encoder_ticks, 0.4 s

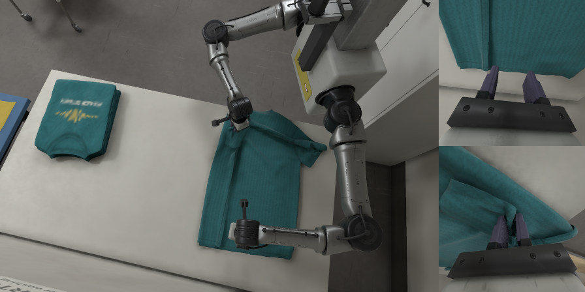R joints 78 2 -98 106 76 -86 -95, 354 102 23, 0 -1 -100, 34 -94 1, 17. L joints 77 86 -82 100 89 -86 84, 417 560 108, 0 0 -100, -94 34 0, 48. Torso joints 235. Base. Camera 534 575 1138, -8 -33 -94, -99 14 3
2935,2074,935,3249,2913,1073,967,17,2929,3030,1118,3186,3056,1070,3001,48,235,0,0,2048

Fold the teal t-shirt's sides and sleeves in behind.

2935,2075,935,3252,2912,1072,968,9,2929,3030,1118,3186,3056,1070,3001,48,235,0,0,2048
